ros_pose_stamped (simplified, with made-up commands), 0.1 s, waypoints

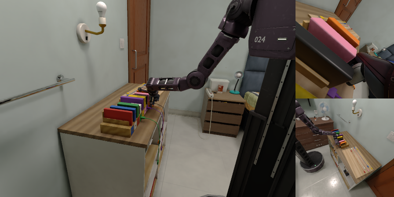R 263 -578 811, 2 -5 -100, -54 -84 3, 11, tips 13 29 104, 20 52 105, 5 52 105, -9 36 47, -18 35 43. Base. Camera 602 340 1214, -30 -89 -34, -95 31 3
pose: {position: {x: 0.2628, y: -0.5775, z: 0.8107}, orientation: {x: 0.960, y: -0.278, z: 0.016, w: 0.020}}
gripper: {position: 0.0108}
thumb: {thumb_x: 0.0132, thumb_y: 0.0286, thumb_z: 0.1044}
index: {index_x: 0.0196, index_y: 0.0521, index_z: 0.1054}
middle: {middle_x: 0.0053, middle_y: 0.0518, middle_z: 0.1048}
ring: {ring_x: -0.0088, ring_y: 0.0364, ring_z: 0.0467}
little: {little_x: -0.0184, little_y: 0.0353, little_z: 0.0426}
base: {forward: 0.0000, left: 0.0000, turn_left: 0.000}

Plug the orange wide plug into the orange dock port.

pose: {position: {x: 0.2631, y: -0.5797, z: 0.8092}, orientation: {x: 0.962, y: -0.273, z: 0.021, w: 0.020}}
gripper: {position: 0.0000}
thumb: {thumb_x: 0.0157, thumb_y: 0.0476, thumb_z: 0.0972}
index: {index_x: 0.0179, index_y: 0.0416, index_z: 0.1013}
middle: {middle_x: 0.0045, middle_y: 0.0420, middle_z: 0.1011}
ring: {ring_x: -0.0090, ring_y: 0.0366, ring_z: 0.0464}
little: {little_x: -0.0178, little_y: 0.0345, little_z: 0.0431}
base: {forward: 0.0000, left: -0.0002, turn_left: 0.000}
